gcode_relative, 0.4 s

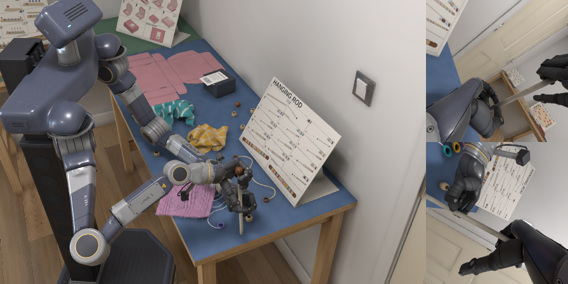R 592 -225 1013, 89 -35 -30, 35 93 -8, 29, tips 60 -13 115, 19 30 85, 6 32 73, -8 28 69, -16 24 73. L 557 -213 888, -2 -100 5, -100 2 6, 0, tips 17 -34 106, 19 -54 108, 6 -45 63, -10 -43 56, -22 -42 51. Base. Camera 560 -1169 1953, -7 77 -63, 100 7 -2

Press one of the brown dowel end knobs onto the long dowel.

T1 G91 G1 X0.0 Y0.0 Z0.0 A0.0 B0.0 C0.0 S31.9
T1 M100 (index) 0.0 1.0 -5.5
T1 M100 (middle) 0.0 3.6 -4.6
T1 M100 (ring) -0.3 3.0 -3.2
T1 M100 (little) 0.0 -0.3 -1.6
T2 G91 G1 X0.0 Y0.0 Z0.0 A0.0 B0.0 C0.0 S10.8
T2 M100 (thumb) -1.6 9.1 0.5
T2 M100 (index) -1.1 -12.4 0.3
T2 M100 (middle) 0.0 1.2 2.4
T2 M100 (ring) 0.1 0.8 2.0
